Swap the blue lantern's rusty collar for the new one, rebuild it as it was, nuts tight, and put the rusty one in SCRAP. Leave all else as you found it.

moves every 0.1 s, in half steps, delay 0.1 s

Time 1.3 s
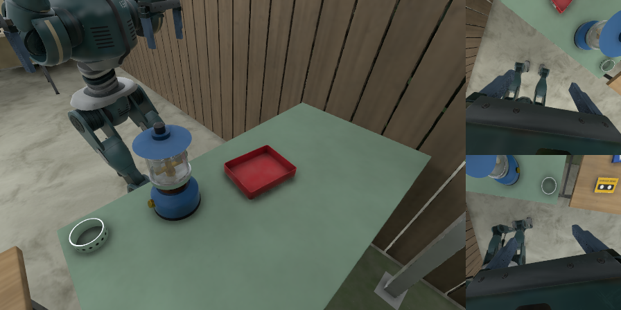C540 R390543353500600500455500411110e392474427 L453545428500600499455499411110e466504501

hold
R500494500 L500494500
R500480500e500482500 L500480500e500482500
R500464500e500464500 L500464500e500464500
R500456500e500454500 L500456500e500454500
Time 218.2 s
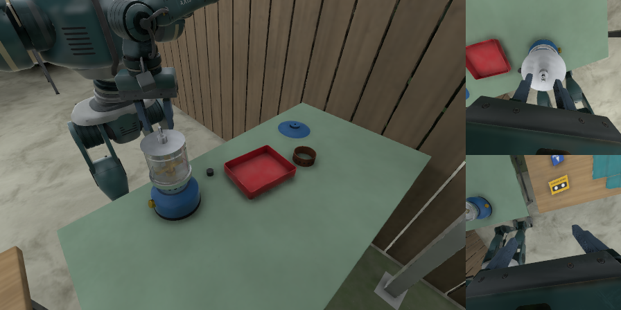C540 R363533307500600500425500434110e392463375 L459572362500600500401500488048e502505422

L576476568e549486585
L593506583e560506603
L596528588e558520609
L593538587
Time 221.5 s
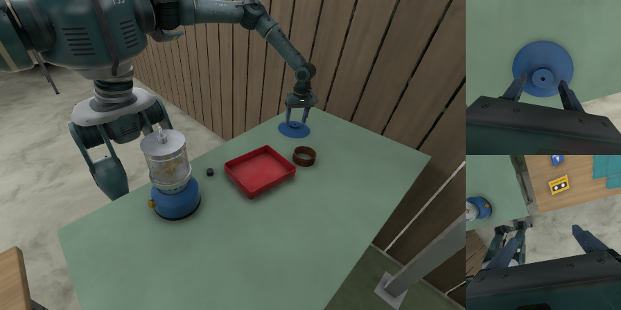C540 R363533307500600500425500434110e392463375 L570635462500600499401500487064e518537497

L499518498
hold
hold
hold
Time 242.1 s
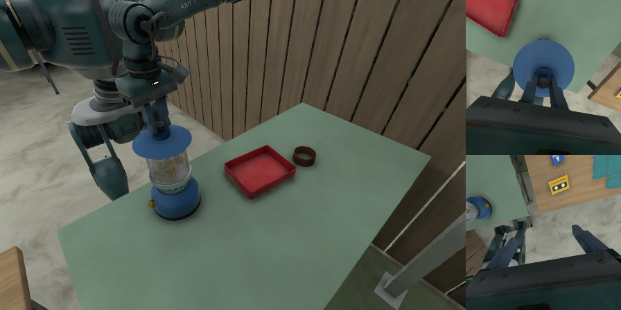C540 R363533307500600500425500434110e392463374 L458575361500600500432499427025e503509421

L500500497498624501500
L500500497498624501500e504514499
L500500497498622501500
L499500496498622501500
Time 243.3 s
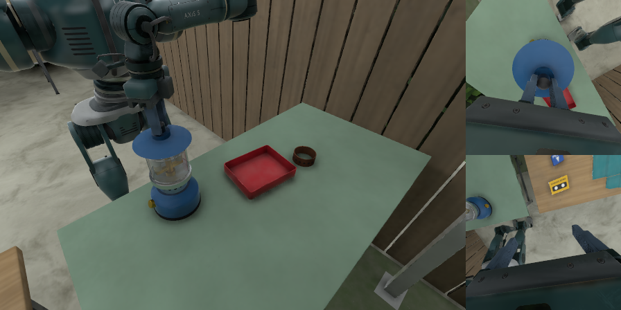C540 R363532307500600500425500434110e392463375 L459575361499600500514500599025e505519420

L498500501500620500500
L498500501500618500500e500504500
L498500501500612500500
L498500501500582500500
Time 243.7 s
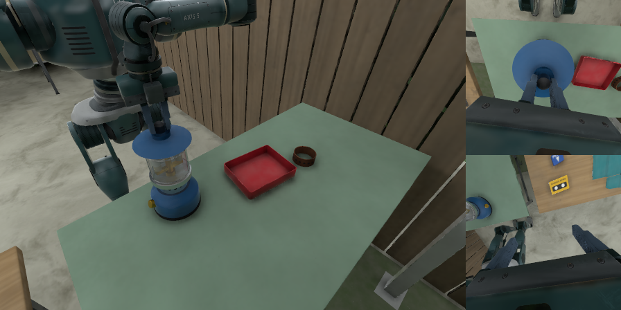C540 R363533307500600500425500434110e392463374 L459575361500600500590500543025e505521420

L501500502500540500500
hold
L501500502
hold
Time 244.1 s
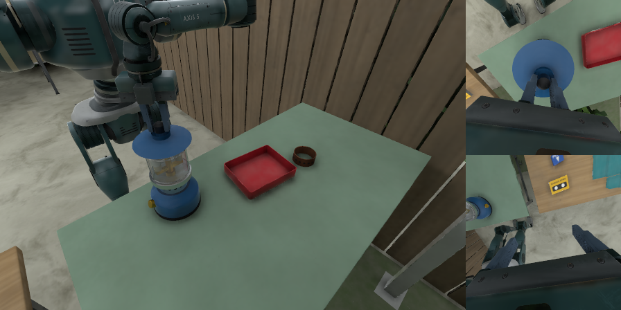C540 R363533307500600500425500434110e392464375 L458576361500600500600500507025e505522420

L501500502500500500517
hold
hold
hold
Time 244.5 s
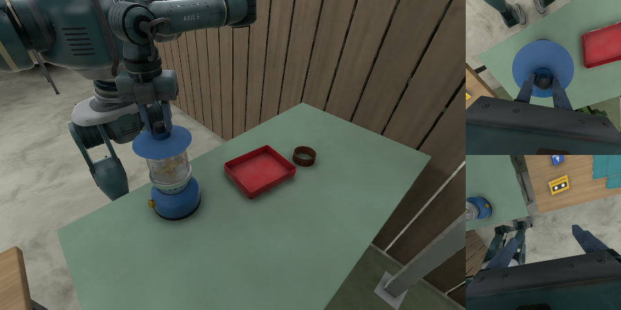C540 R363533307500600500425500434110e392464375 L459576361500600500600500506035e505522420

L500500500500476500500
L498498501500436500500
L498498501500404500500e497486500
L500500500500388500500
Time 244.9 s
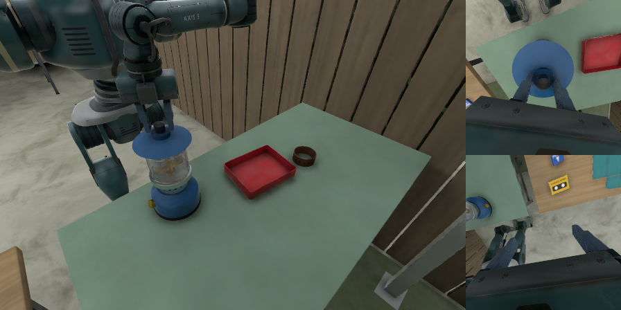C540 R363533307500600500425500434110e392464375 L459575361500600500596500527042e505522420

L500500500500382500500
L500500500500378500500e500492500
L500500500500378500500
L500500500500380500500e498486501
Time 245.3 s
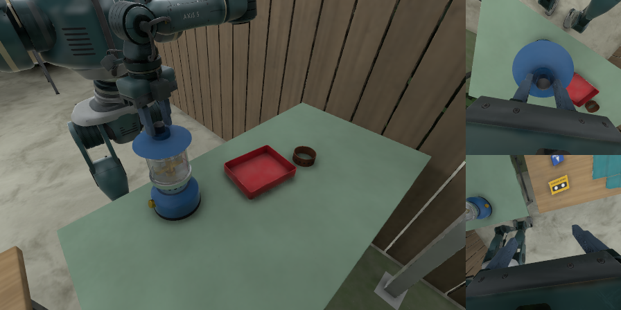C540 R363532307500600500425500434110e392463375 L458575361500600500544500590042e505520420

L500500500500380500500
L499500498500380500500e496482501
L497500500500378500500
L500500500500380500500
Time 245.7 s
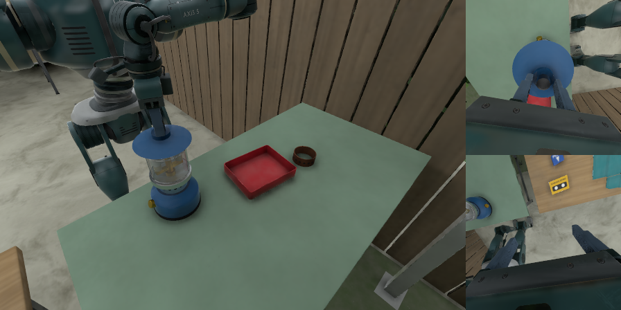C540 R363533307500600500425500434110e392463374 L458575361500600500469500595042e505517420

L500500500500378500500e500488503
L500500500500378500500
L498500501500380500500e497480502
L500500500500380500500
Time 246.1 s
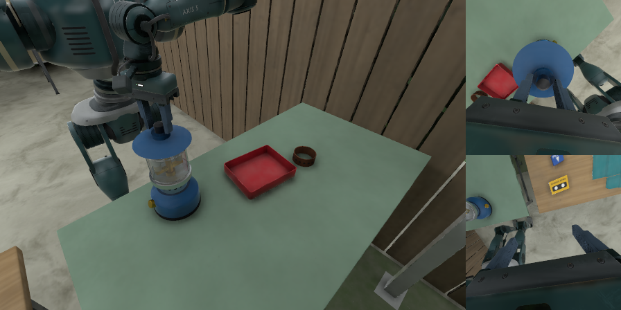C540 R363532307500600500425500434110e392463374 L458575361500600499403500526042e504514420

L499500498500380500500e494480502
L500500500500380500500
L500500500500380500500
L500500500500378500500e494478502
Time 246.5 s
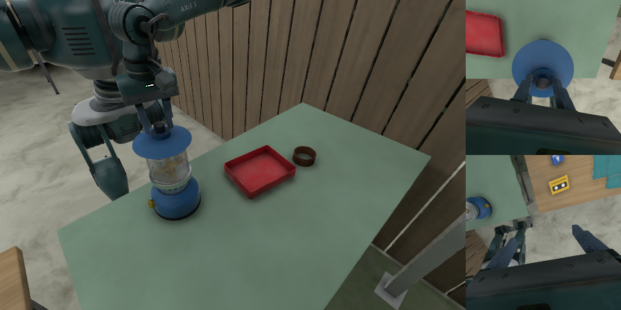C540 R363533307500600500425500434110e392464374 L458576361500600500412500452042e503510421

L500500500500382500500
L500500500500390500500
L500502500500418500477e493484500
L499500498498460501500
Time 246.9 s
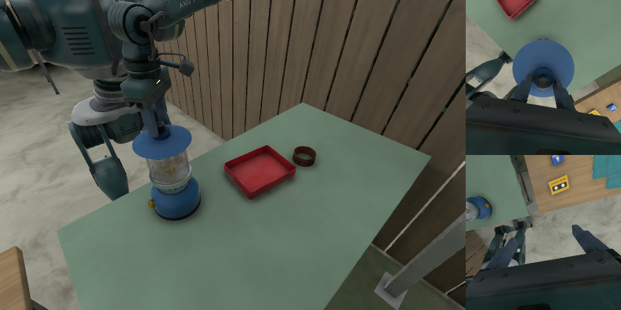C540 R363532307500600500425500434110e392463374 L458576361500600500489500401042e502506421

hold
L500500500500500500500
hold
hold
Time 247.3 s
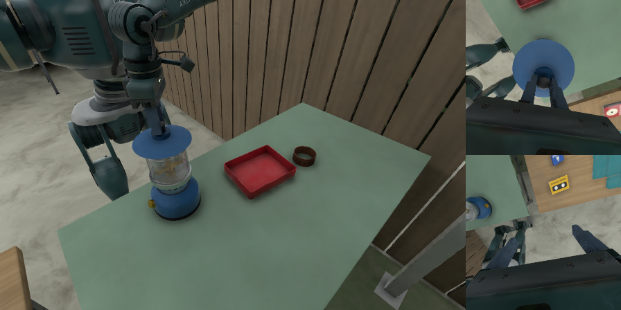C540 R363532307500600500425500434110e392463374 L458576361500600499507499400025e501505421

L500500500500522500493
L502500499500562500504
L502500499500596500500
L502500499500612500500e507518500
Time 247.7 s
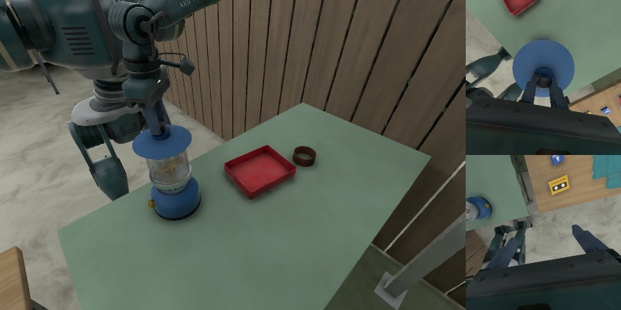C540 R363532307500600500425500434110e392463374 L458576361500600499478499402025e502506421

L502500499500620500500
L500500497500622500500
L500500497500622500500e504514499
L500500497498622501500
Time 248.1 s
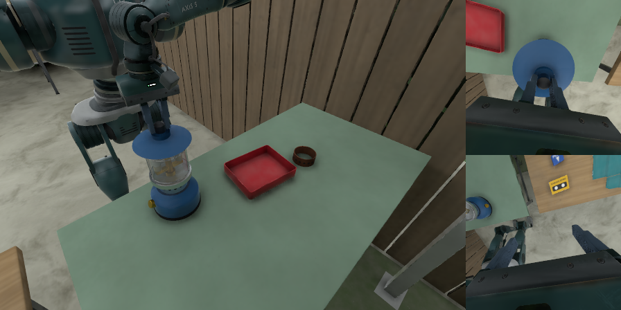C540 R363532307500600500425500434110e392463374 L458576362499600500412499453025e503511421

L500500497498620501500
L499500496500622500500
L499500496498622501500e502516496
L498500497498622501500
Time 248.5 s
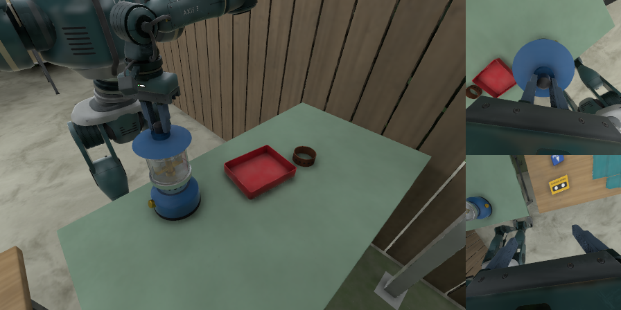C540 R363532307500600500425500434110e392463374 L458576362499600500408499538025e504515420

L498500497498622501500
L498500497500622500500e500514497
L496500498500622500500
L496500498501622502500e499506498
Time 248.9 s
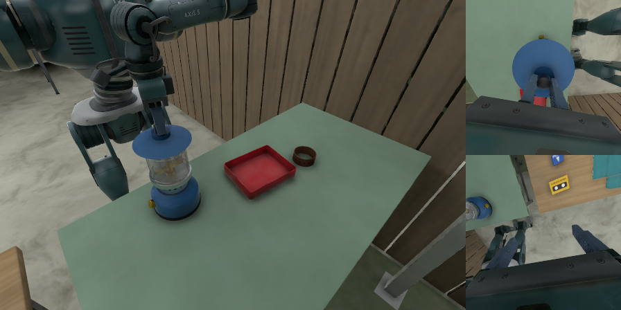C540 R363533307500600500425500434110e392463374 L459576361500600500470500595025e505518420

L496500498501622502500
L496500501501622502500
L496500501501622502500
L496500501501624502500e502510499
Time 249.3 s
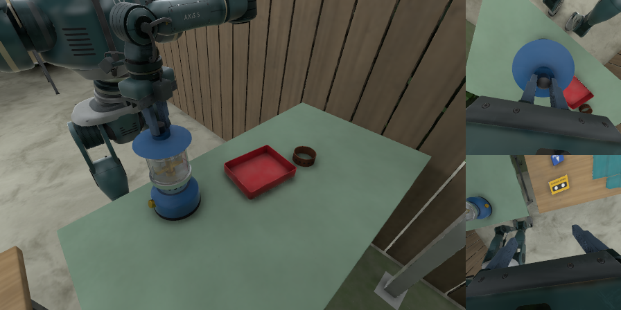C540 R363533307500600500425500434110e392464375 L459576361500600500555500584025e505520420

L497500502501618502500
L497500502500612500500
L498498504500582500500e499502498
L500498503500542500500
